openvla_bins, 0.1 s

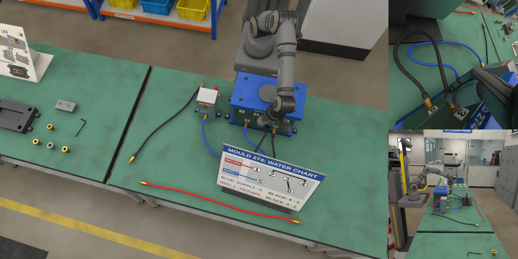R 320 -17 1233, 46 22 86, -89 18 42, 7, tips 22 30 104, 17 51 106, 4 49 106. Base. Camera 1268, -7 -40 -91

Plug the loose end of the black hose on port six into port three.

128 128 128 128 128 128 0 129 118 132 129 136 131 128 133 130 128 128 128
